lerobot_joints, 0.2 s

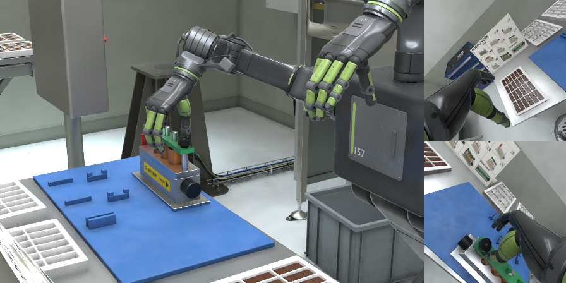R joints 117 69 -93 119 86 -76 38, 443 -262 159, 0 -1 -100, 97 24 0, 55, tips 12 8 124, 24 78 125, 6 78 125, -10 40 66, -21 39 59. L joints -3 137 47 108 122 -77 47, 372 208 343, 0 0 -100, -100 0 0, 96, tips 15 12 123, 21 -106 124, 4 -106 125, -13 -107 122, -28 -104 102. Torso joints 360. Base. Camera 1030 991 625, -46 -83 -32, -87 49 -1
{"right_j1.pos": 117.0, "right_j2.pos": 69.3, "right_j3.pos": -93.1, "right_j4.pos": 119.4, "right_j5.pos": 86.4, "right_j6.pos": -75.6, "right_j7.pos": 38.1, "right_grip.pos": 57, "right_thumb_x.pos": 12.3, "right_thumb_y.pos": 8.2, "right_thumb_z.pos": 123.9, "right_index_x.pos": 23.9, "right_index_y.pos": 77.9, "right_index_z.pos": 125.0, "right_middle_x.pos": 6.2, "right_middle_y.pos": 78.2, "right_middle_z.pos": 125.1, "right_ring_x.pos": -10.0, "right_ring_y.pos": 40.1, "right_ring_z.pos": 65.7, "right_little_x.pos": -21.2, "right_little_y.pos": 38.8, "right_little_z.pos": 59.2, "left_j1.pos": -3.0, "left_j2.pos": 137.2, "left_j3.pos": 46.7, "left_j4.pos": 107.7, "left_j5.pos": 122.1, "left_j6.pos": -76.7, "left_j7.pos": 47.4, "left_grip.pos": 100, "left_thumb_x.pos": 15.0, "left_thumb_y.pos": 12.0, "left_thumb_z.pos": 123.1, "left_index_x.pos": 21.1, "left_index_y.pos": -105.6, "left_index_z.pos": 124.2, "left_middle_x.pos": 4.0, "left_middle_y.pos": -106.2, "left_middle_z.pos": 125.3, "left_ring_x.pos": -12.6, "left_ring_y.pos": -106.9, "left_ring_z.pos": 121.5, "left_little_x.pos": -28.2, "left_little_y.pos": -104.4, "left_little_z.pos": 102.2, "t1.pos": 359.8, "forward.pos": 0.0, "left.pos": 0.0, "turn_left.pos": 0.0}

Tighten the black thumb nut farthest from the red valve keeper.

{"right_j1.pos": 117.3, "right_j2.pos": 69.6, "right_j3.pos": -92.7, "right_j4.pos": 120.9, "right_j5.pos": 86.5, "right_j6.pos": -76.1, "right_j7.pos": 39.4, "right_grip.pos": 56, "right_thumb_x.pos": 18.8, "right_thumb_y.pos": 10.3, "right_thumb_z.pos": 124.9, "right_index_x.pos": 23.9, "right_index_y.pos": 78.0, "right_index_z.pos": 125.0, "right_middle_x.pos": 6.2, "right_middle_y.pos": 78.2, "right_middle_z.pos": 125.0, "right_ring_x.pos": -10.0, "right_ring_y.pos": 39.9, "right_ring_z.pos": 65.2, "right_little_x.pos": -20.9, "right_little_y.pos": 38.8, "right_little_z.pos": 59.2, "left_j1.pos": -3.0, "left_j2.pos": 137.2, "left_j3.pos": 46.6, "left_j4.pos": 107.7, "left_j5.pos": 122.1, "left_j6.pos": -76.7, "left_j7.pos": 47.4, "left_grip.pos": 100, "left_thumb_x.pos": 15.0, "left_thumb_y.pos": 12.0, "left_thumb_z.pos": 123.1, "left_index_x.pos": 21.1, "left_index_y.pos": -105.6, "left_index_z.pos": 124.2, "left_middle_x.pos": 4.0, "left_middle_y.pos": -106.2, "left_middle_z.pos": 125.3, "left_ring_x.pos": -12.6, "left_ring_y.pos": -106.9, "left_ring_z.pos": 121.5, "left_little_x.pos": -28.2, "left_little_y.pos": -104.4, "left_little_z.pos": 102.2, "t1.pos": 359.9, "forward.pos": 0.1, "left.pos": 0.1, "turn_left.pos": 0.0}
